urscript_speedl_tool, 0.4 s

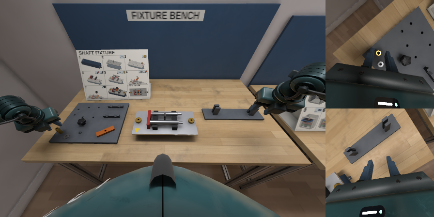R 398 338 321, 17 91 37, 92 -1 -40, 38. L -503 432 309, -25 90 34, 80 0 60, 30. Base. Head 0 46. Camera 491, 0 72 70, 100 0 0

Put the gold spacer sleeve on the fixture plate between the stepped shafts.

speedl(in_tool([0.000, 0.000, 0.000, 0.00, 0.00, 0.00]), a=5) # right
rq_move(166) # right
speedl(in_tool([-0.009, -0.003, 0.018, 0.00, 0.00, -0.01]), a=5) # left
rq_move(185) # left
set_base([0.000, 0.000, 0.000])
set_head([0.00, 0.00])
